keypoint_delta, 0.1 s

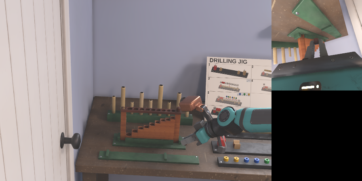R 229 923 1459, -66 65 38, -50 0 -86, 15. Camera 1008, 2 44 90, 100 -3 0

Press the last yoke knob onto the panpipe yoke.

R448470521495501491509500518
